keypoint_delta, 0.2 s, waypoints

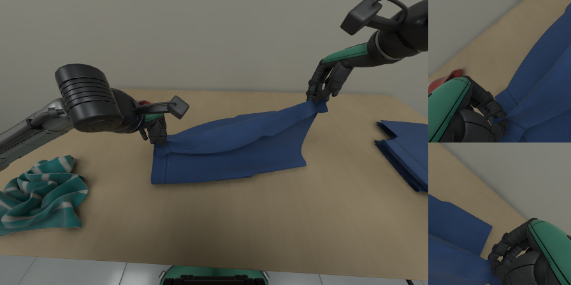R 261 200 322, 0 100 -1, -4 1 100, 0, tips 17 48 121, 25 57 126, 4 55 124, -12 50 122, -28 52 109. L -144 294 261, -1 100 0, 4 0 -100, 0, tips 16 -45 121, 18 -59 126, 4 -56 125, -13 -51 121, -28 -53 109. Base. Head 0 35. Camera 1196, 0 75 66, 100 0 0

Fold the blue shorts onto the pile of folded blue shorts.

R499520523500501501500501501t503523486i495479490m500493496r500501500l500500500 L498508509500501501500501501t504474485i503521491m501509495r500499500l500500500 B500500500
